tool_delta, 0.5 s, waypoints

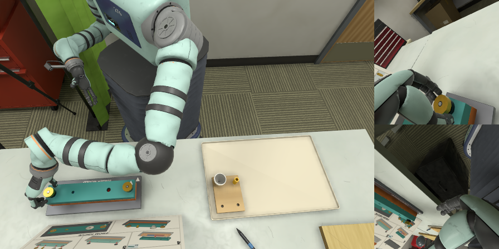R -353 659 493, 32 -24 -91, 40 91 -10, 81, tips 13 -10 103, 18 89 104, 3 90 105. L -400 708 161, -1 100 2, 46 -2 89, 36, tips 13 -15 105, 18 -64 105, 3 -64 105. Base. Camera 792, 3 87 50, 100 -3 0

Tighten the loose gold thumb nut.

R501500499500500500500 L500500499502499430500t500501500i500500500m500500500
